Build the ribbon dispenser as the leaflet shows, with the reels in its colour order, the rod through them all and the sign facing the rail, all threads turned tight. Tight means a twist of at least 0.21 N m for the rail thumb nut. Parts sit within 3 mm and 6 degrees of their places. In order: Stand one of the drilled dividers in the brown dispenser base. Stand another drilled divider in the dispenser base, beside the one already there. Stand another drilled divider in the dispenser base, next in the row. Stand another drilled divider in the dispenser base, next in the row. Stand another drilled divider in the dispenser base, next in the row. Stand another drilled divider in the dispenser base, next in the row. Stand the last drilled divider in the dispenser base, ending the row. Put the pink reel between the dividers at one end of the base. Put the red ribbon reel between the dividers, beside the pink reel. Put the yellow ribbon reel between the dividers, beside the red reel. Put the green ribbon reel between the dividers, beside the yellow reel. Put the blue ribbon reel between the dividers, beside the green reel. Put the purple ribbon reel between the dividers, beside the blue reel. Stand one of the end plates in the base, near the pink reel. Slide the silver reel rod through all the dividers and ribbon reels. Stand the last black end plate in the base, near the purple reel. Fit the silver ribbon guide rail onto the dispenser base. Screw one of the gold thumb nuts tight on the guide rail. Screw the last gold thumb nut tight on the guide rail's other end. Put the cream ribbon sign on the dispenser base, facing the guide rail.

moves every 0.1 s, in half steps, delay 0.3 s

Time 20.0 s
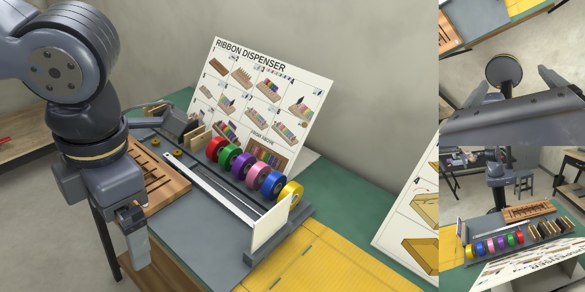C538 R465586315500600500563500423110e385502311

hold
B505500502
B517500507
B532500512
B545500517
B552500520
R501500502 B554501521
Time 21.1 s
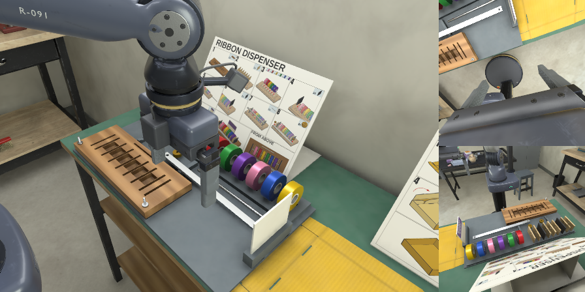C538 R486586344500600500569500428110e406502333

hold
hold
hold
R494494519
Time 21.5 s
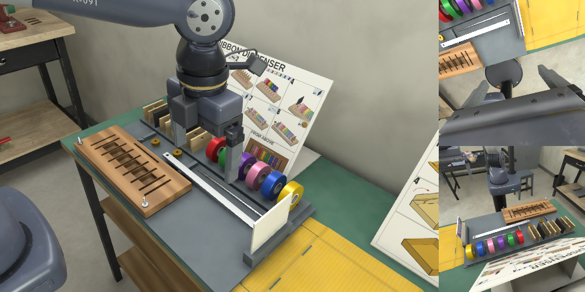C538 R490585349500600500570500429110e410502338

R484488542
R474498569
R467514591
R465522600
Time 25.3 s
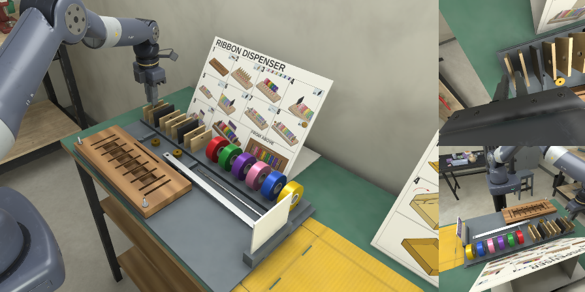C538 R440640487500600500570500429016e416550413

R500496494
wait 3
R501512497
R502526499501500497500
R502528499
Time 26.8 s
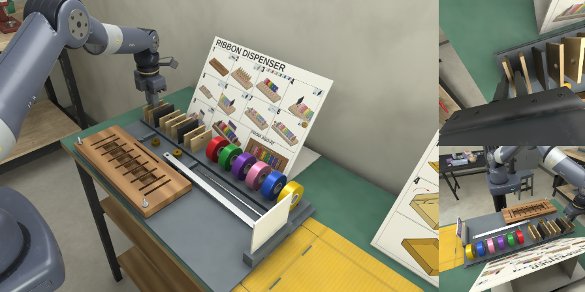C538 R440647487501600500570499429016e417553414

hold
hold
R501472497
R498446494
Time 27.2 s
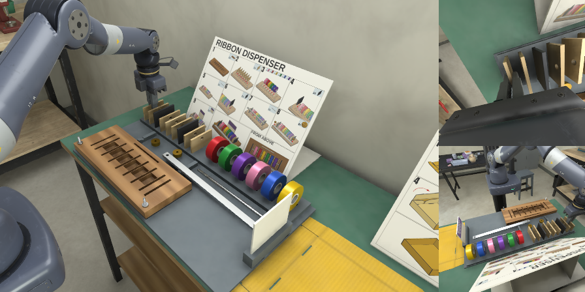C538 R440647487500600500570500429005e417553414

R487430477
R473432457
R459444436
R449464421
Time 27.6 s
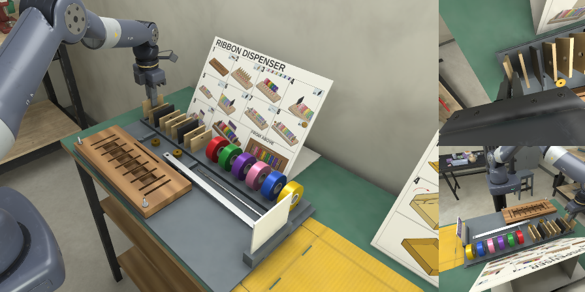C538 R440638485501600500570500429005e415546411

R447480413
R447490413
R444498412
R446506411
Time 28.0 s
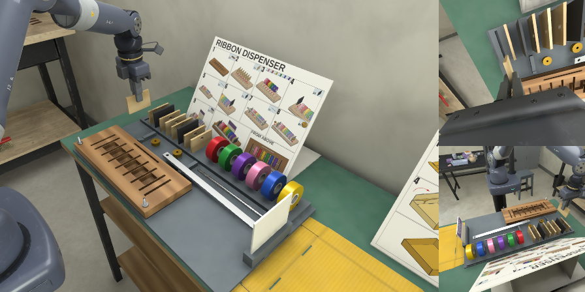C538 R430630469501600500570500429005e409528399

R449516414
R453522424
R467526444
R482526468
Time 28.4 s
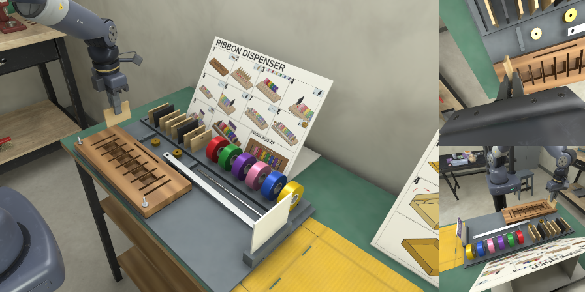C538 R418631451501600500570500429005e403518389

R493520486
R498514494
R499508498
R499506498
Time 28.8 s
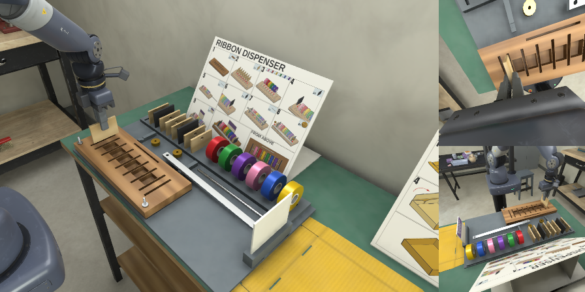C538 R413637443501600500570499429005e401516387

R501502497
hold
hold
hold
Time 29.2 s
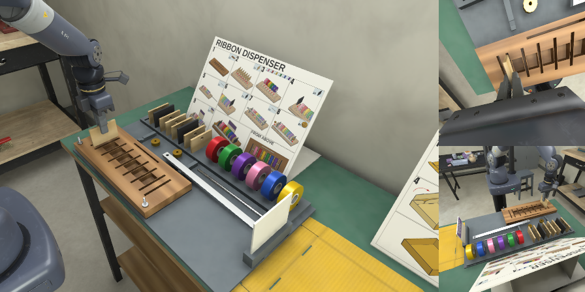C538 R413639443501600500570499429005e401517388

R502500499
R502504499
R502510499
R501514497
R501516497
R501518497
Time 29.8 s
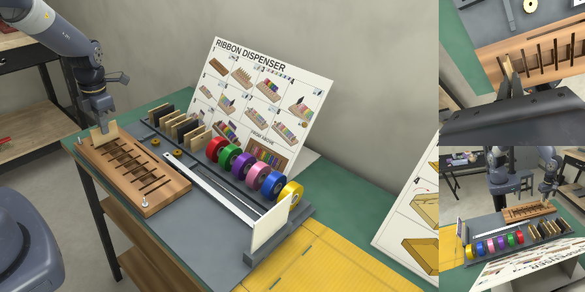C538 R413640443501600500570499429005e402518389

R501516497
R499512498
hold
hold
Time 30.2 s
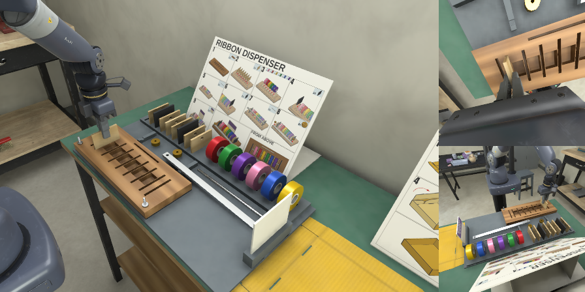C538 R413644443500600500570500429005e402520391

R501500497
hold
R501500497500500500510
hold
hold
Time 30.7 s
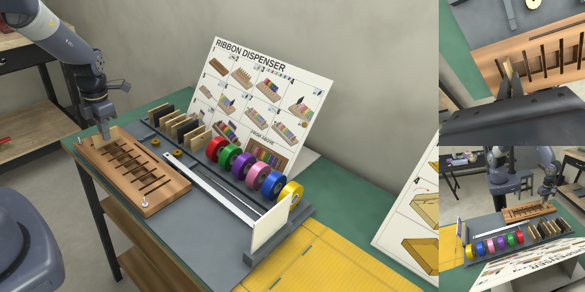C538 R413645443500600500570500429005e402520392

hold
R499494498
R501472497
R505450502
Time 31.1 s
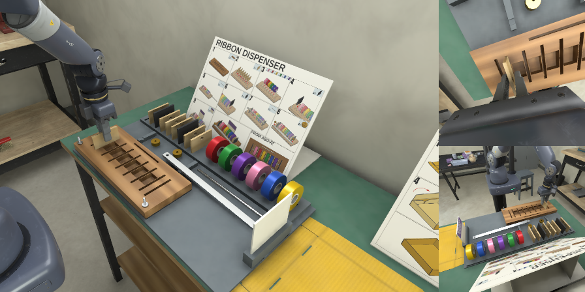C538 R413645443501600500570499429015e402520392

R522446524
R541456547
R558468566
R571480576
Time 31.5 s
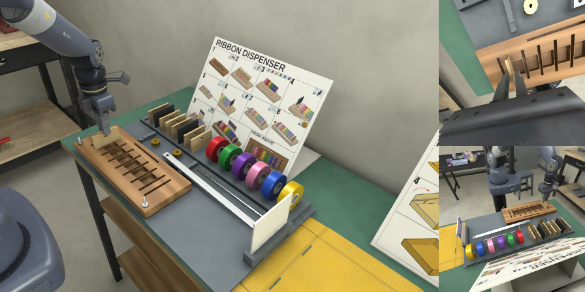C538 R415636445501600500570500429015e402517388

R573490582
R573496584
R573504584
R571512578
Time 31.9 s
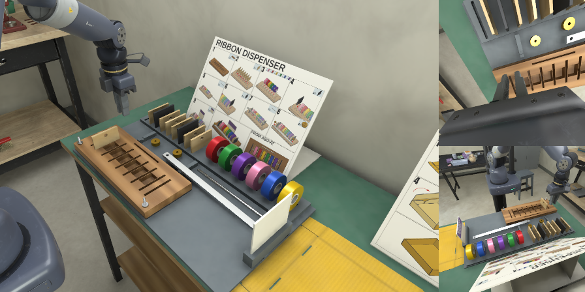C538 R429631462500600499570499429015e409525396

R556520560
R537526542
R518522521
R506516504
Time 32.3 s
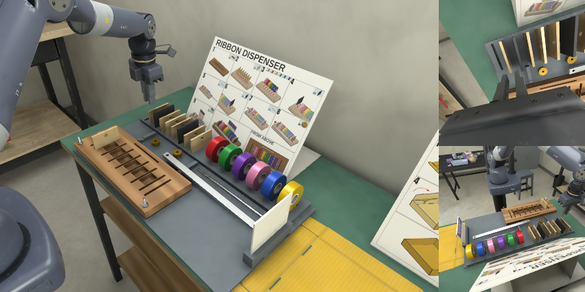C538 R443633477500600499570499429015e415537405

R501510497
R499506498
R499502498
hold
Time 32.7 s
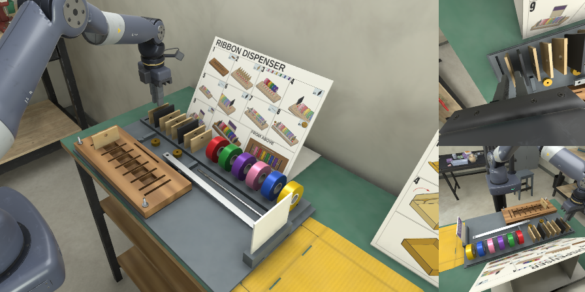C538 R446638482500600500570499429015e419546409

hold
hold
R499516498
R499534498
R499536498
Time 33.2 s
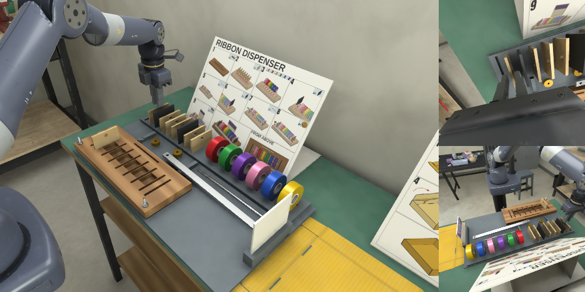C538 R446639482501600500570499429015e419546409

R499524498
R499516498
R501508497
R501502497
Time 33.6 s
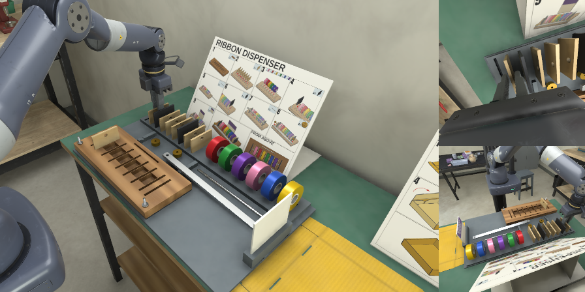C538 R446645482501600500570499429015e419550411

hold
R499498496500500500484
hold
hold
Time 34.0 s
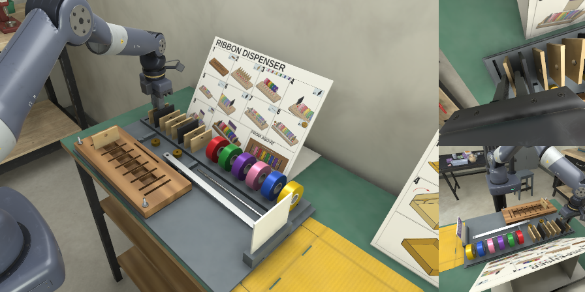C538 R446647482501600500570499429015e419550412

hold
hold
hold
R501472497
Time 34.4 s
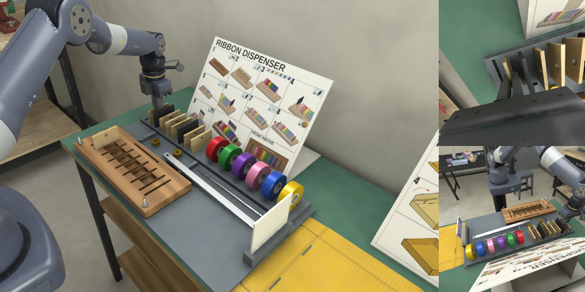C538 R446647482501600500570499429005e419550412

R498444494
R487426477
R475424454
R462434431
R452454417
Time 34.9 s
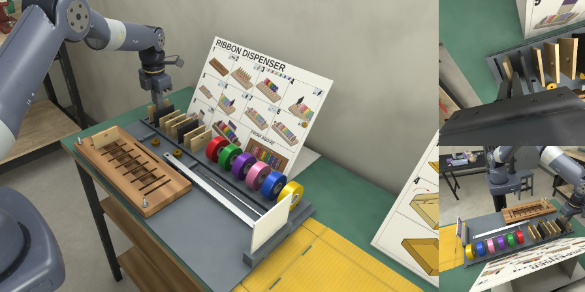C538 R445640481501600500570499429005e418543408

R448470411
R447482409
R448494404
R448506406
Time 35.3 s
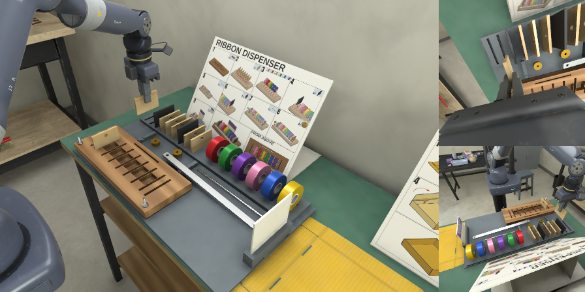C538 R437627466501600500570500429005e411525395

R451522414
R456536422498500501500
R469542445
R486540473
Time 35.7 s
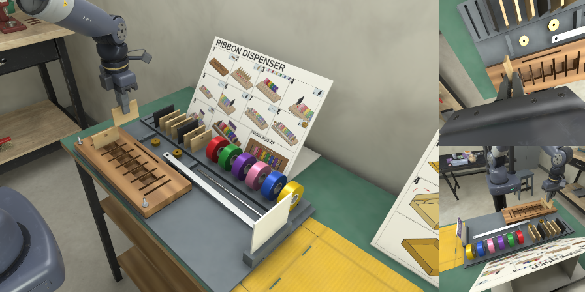C538 R426628446501600500570499429005e405515383

R496532489
R499518496
R499510498
hold
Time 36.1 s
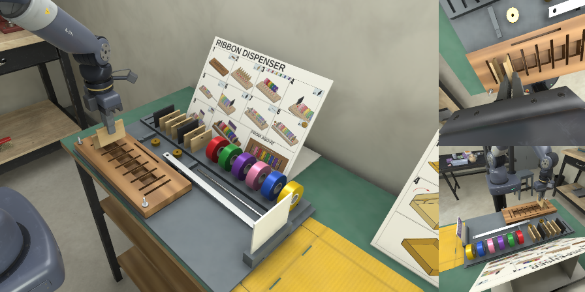C538 R420637436501600499570499429005e404515384

R501502497
hold
hold
hold
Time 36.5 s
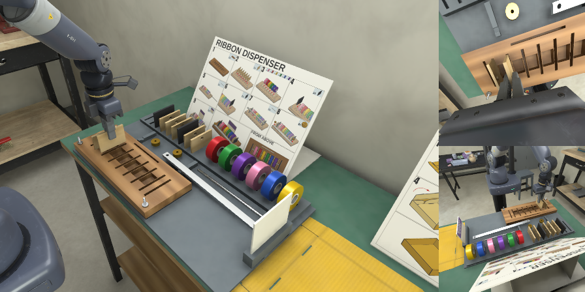C538 R420639436501600499570499429005e405516385

R499504498
R499510498502500499500
R499512498
R501512497
R501514497
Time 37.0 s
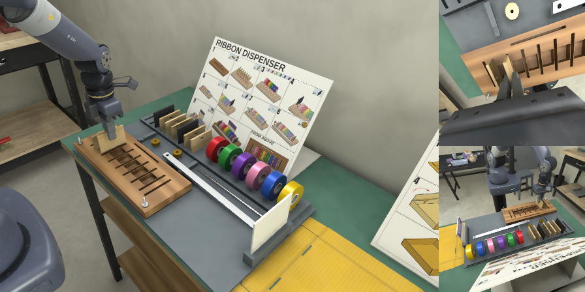C538 R420640436501600499570499429005e405516386

R501514497
R501512497
R499510498
hold
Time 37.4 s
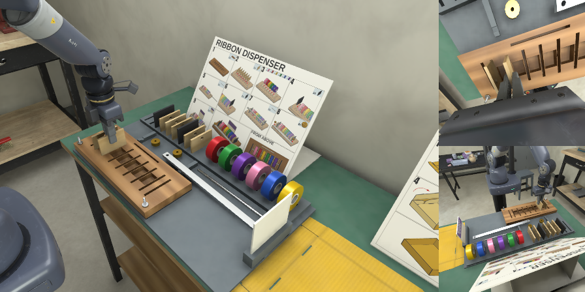C538 R420643436501600500570499429005e406518388

hold
hold
hold
R501500497500500500510
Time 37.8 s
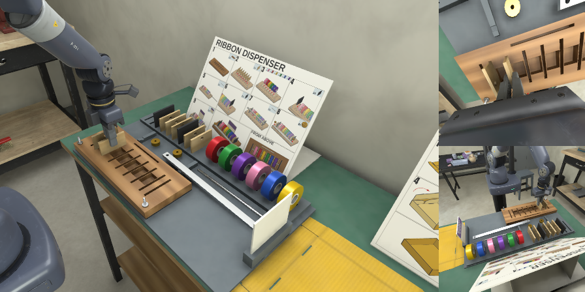C538 R420645436501600500570499429005e406518388

hold
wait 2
R499484498
R499460498
R512446510
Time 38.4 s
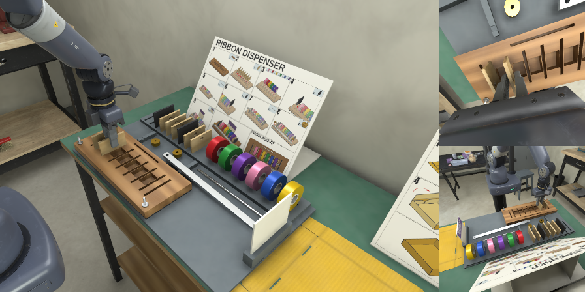C538 R420645436501600500570499429015e406518389

R537448531
R560460553
R574476567
R578486573
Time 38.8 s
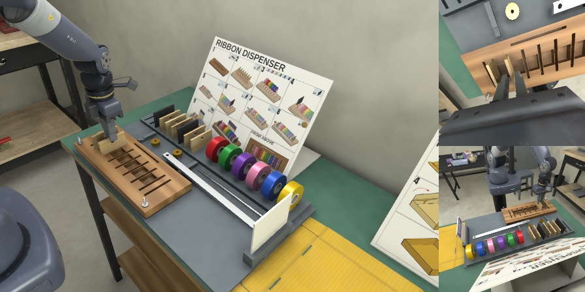C538 R422637438501600500570499429015e406515384

R583492576
R583500574
R581508575
R570516564
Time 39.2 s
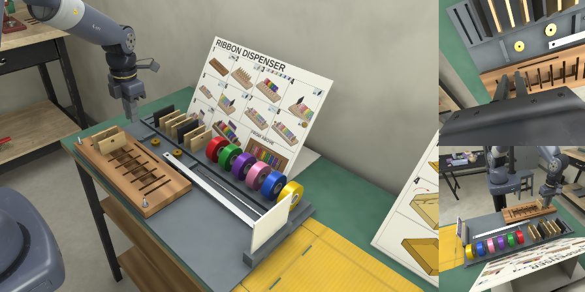C538 R438632453501600499570499429015e414524392

R553524546
R531524527
R512520510
R503514501
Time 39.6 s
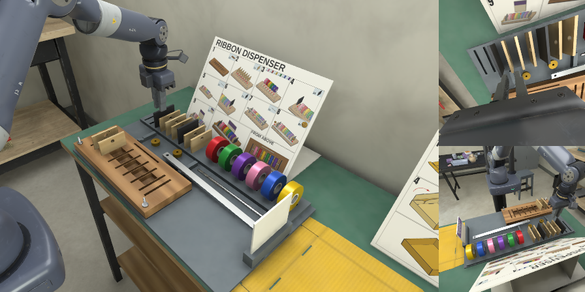C538 R454634469500600499570499429015e423538402

R499508496
R499504496
hold
hold
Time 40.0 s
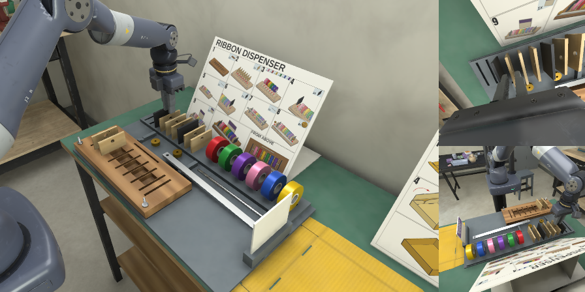C538 R457638471501600499570499429015e424541404

R499516498
R499534498501500502500
R499534498
R501524497
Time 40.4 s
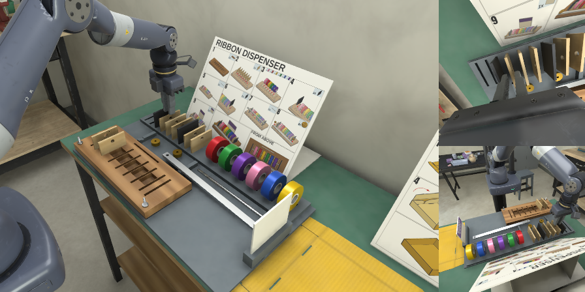C538 R456639471501600500570499429015e424542404

R499518496
R499510496
R499502498
hold
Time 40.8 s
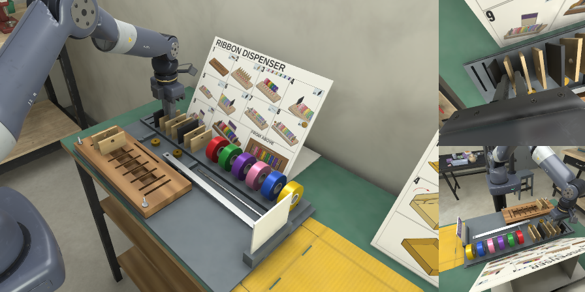C538 R456646471500600500570500429015e425545406

R501498497500500500484
hold
hold
hold
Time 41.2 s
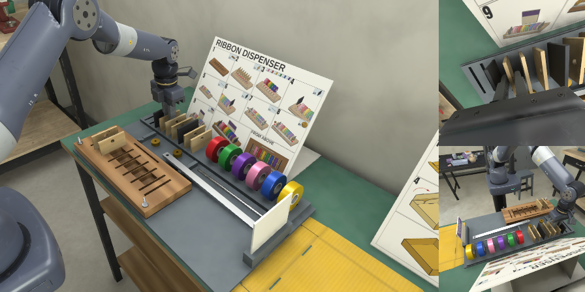C538 R456647471500600500570500429015e425545406

hold
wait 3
R499474498
R498448494
R486432480
